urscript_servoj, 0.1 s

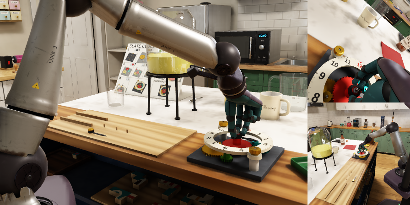R joints -36 27 -37 94 53 40 -61, 592 135 76, 0 0 -100, 84 54 0, 21, tips 16 27 124, 24 63 126, 6 63 125, -10 41 60, -22 40 55. Torso joints 613. Base. Camera 187 -543 359, 24 94 -25, 97 -26 -3
servoj([-0.6219, 0.4625, -0.6405, 1.6467, 0.9210, 0.6911, -1.0654])
rq_move(199)
set_thumb([0.016, 0.027, 0.124])
set_index([0.024, 0.063, 0.126])
set_middle([0.006, 0.063, 0.125])
set_ring([-0.010, 0.041, 0.060])
set_little([-0.022, 0.040, 0.055])
set_torso([0.613])
set_base([0.000, 0.000, 0.0000])

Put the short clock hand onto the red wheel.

servoj([-0.6217, 0.4636, -0.6400, 1.6473, 0.9222, 0.6900, -1.0676])
rq_move(239)
set_thumb([0.015, 0.032, 0.123])
set_index([0.024, 0.060, 0.125])
set_middle([0.006, 0.060, 0.125])
set_little([-0.021, 0.040, 0.055])
